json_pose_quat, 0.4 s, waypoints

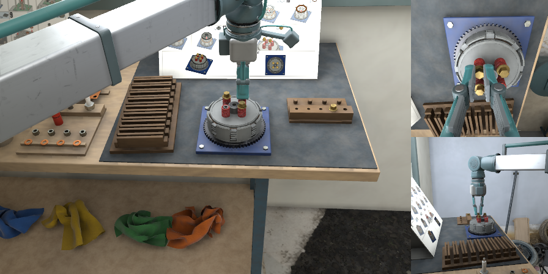R 678 -524 102, 0 0 -100, -100 -2 0, 11. Base. Camera -12 -528 581, 74 10 -66, 9 -99 -5
{"arm": {"position": [0.678, -0.524, 0.102], "rotation": [0.001, 0.716, -0.698, 0.001], "gripper": 0.011}, "base": [0.000, 0.000, 0.000]}

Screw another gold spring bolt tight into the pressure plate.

{"arm": {"position": [0.678, -0.522, 0.102], "rotation": [0.001, 0.264, -0.964, 0.000], "gripper": 0.000}}
